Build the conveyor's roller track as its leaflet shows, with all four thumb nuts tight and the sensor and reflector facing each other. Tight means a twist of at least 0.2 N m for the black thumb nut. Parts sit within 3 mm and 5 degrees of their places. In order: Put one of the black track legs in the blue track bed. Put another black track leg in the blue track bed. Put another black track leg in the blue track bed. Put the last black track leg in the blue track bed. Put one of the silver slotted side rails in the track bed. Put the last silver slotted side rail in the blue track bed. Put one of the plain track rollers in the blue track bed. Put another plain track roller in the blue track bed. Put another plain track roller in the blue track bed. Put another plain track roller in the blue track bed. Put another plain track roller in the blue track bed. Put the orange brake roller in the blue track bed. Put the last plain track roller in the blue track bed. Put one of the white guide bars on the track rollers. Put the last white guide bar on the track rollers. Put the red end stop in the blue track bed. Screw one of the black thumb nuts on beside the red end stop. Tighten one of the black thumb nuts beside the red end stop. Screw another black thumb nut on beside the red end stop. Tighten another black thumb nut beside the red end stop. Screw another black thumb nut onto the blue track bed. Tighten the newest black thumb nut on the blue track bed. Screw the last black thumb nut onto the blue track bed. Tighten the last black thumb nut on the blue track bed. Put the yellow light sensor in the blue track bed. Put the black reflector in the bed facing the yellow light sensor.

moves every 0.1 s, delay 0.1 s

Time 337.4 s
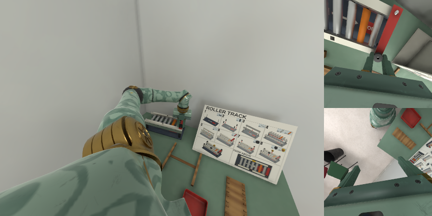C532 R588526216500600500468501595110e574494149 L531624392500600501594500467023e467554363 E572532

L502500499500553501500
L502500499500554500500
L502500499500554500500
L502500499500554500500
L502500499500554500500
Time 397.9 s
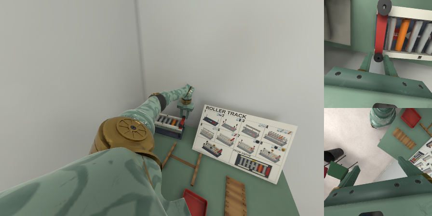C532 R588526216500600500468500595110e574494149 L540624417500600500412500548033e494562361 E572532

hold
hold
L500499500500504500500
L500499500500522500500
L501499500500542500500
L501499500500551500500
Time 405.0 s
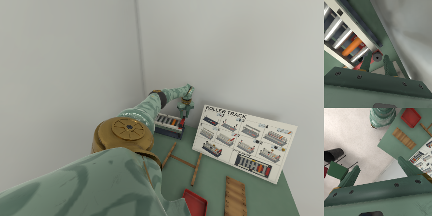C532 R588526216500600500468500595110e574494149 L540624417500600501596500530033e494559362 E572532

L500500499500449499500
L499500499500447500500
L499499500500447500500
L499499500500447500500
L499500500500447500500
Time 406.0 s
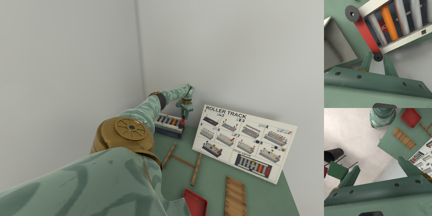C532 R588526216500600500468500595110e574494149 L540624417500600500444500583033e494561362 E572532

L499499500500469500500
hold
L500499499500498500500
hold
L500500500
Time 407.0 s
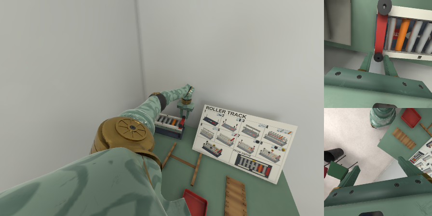C532 R588526216500600500468500595110e574494149 L540624417500600500412500548030e494562362 E572532

hold
L500499499500504499500
L500499499500522499500
L500499499500542500500
L500499499500552500500
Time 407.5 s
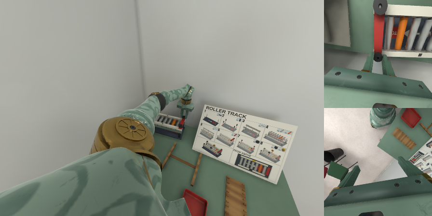C532 R588526216500600500468501595110e574494149 L540624417500600501419499559023e493561362 E572532

L500499499500553500500
L500499499500553500500
L500499500500553500500
L500499500500553500500
L500499500500554501500
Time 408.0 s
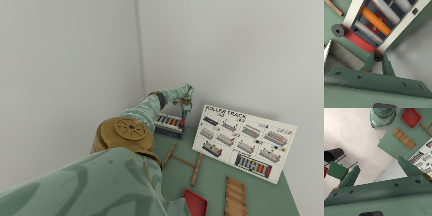C532 R588526216500600500468501595110e574494149 L540624417500600500503500600023e493560362 E572532

L500499500501555501500
L500499500501551500500
L500499500501532499500
L500499501500513500500
L500499501500503500500
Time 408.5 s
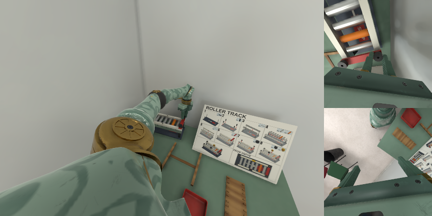C532 R588526216500600500468500595110e574494149 L540624416500600500577500564026e493559362 E572532

hold
hold
L500499501501514500500
L500499501501526500500
L500499501500520500500
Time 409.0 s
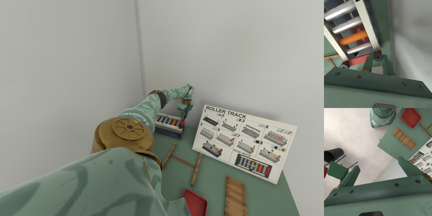C532 R588526216500600500468500595110e574494149 L540624416500600500583500555025e494559362 E572532

L500499501500508499500
hold
hold
L501499501500499500510
hold
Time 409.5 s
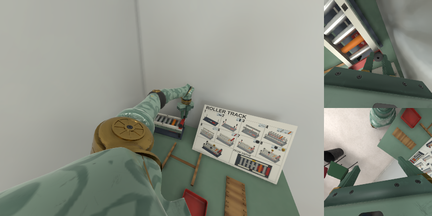C532 R588526216500600500468500595110e574494149 L540624416500600500592500538023e494559362 E572532

hold
hold
L499500499500496500500
L499500499500478500500
L499499500500459500500
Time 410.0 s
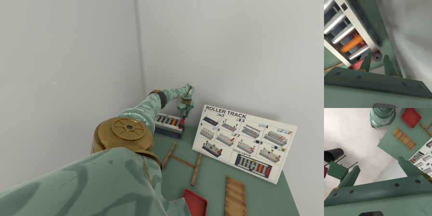C532 R588526216500600500468500595110e574494149 L540624417500600500591500541033e494559362 E572532

L500499500500449500500
L500500500500451500500
L500500499500469500500
L499500499500488500500
L499499500
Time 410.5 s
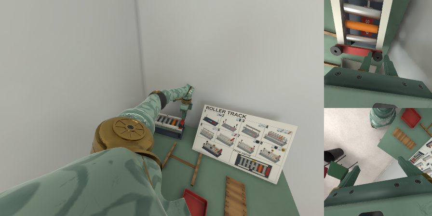C532 R588526216500600500468500595110e574494149 L540624417500600500539500592033e494560362 E572532

hold
L500499500500501500467
hold
hold
hold
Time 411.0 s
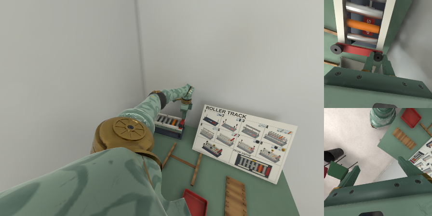C532 R588526216500600500468500595110e574494149 L540624417500600500537500593023e494560362 E572532

L500500500501502500500
L500500500501514500500
L500500500500526500500
L500500500500521500500
hold
hold
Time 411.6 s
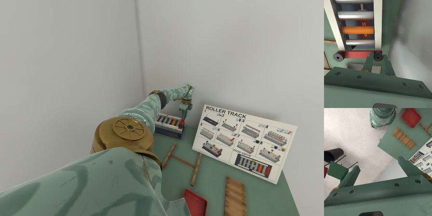C532 R588526216500600500468500595110e574494149 L540624417500600500558500581025e494559362 E572532

L499500501500501500511
hold
hold
L500499499
hold
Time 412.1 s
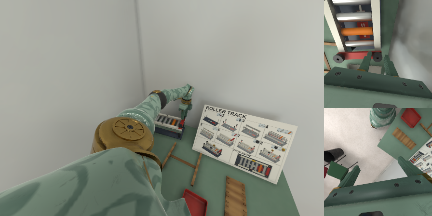C532 R588526216500600500468501595110e574494149 L540624417500600500560500580036e494559362 E572532

hold
hold
L500490500
L497480498
L485477489500502499500
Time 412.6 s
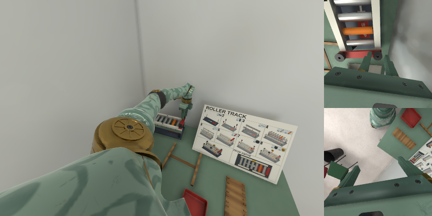C532 R588526216500600500468501595110e574494149 L540622416500600500560500580036e494559362 E572532

L471480478500503499500
L460487469500504500500
L456495464500505500500
L456499462499505500500
L456499462498505500500
